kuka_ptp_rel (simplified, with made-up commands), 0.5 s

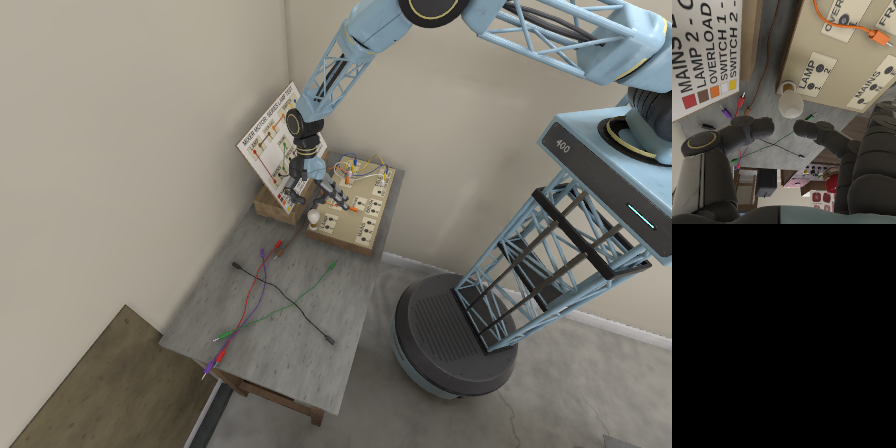R joints 25 72 -13 81 40 43 137, 686 -339 961, 2 26 -97, -94 33 7, 23, tips 0 -24 158, 30 119 162, 0 22 160, -30 125 157. Torso joints 847. Base. Camera 820 333 1732, -20 -58 -79, -96 26 6

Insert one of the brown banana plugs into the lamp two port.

PTP_REL {A1 -0.82, A2 5.51, A3 3.93, A4 -6.73, A5 9.67, A6 -2.09, A7 11.64}
GRIP(22.6)
SET_index({index_x 0.0, index_y 1.7, index_z -1.1})
